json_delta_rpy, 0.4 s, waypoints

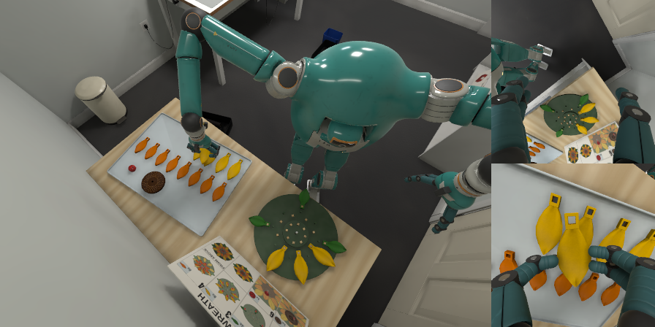R 240 -522 837, 0 -1 -100, -4 100 -1, 40, tips 0 -28 129, 12 28 130, -12 29 130. L 358 223 1059, 0 1 -100, 93 36 0, 126, tips 0 75 145, 12 -74 147, -12 -74 147. Base. Camera 640 -198 1711, -40 -14 -90, -24 97 -5

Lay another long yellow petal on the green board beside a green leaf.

{"right": {"position": {"x": 53.4, "y": 125.6, "z": -1.9}, "rotation": {"roll": 0.7, "pitch": 0.4, "yaw": 25.4}, "grip": 0.20, "thumb": {"thumb_x": 0.0, "thumb_y": 4.4, "thumb_z": -1.4}, "index": {"index_x": 0.0, "index_y": -1.7, "index_z": -0.2}, "middle": {"middle_x": 0.0, "middle_y": -2.9, "middle_z": -0.8}}, "left": {"position": {"x": 0.2, "y": -0.1, "z": -0.8}, "rotation": {"roll": 0.0, "pitch": 0.1, "yaw": 0.0}}}
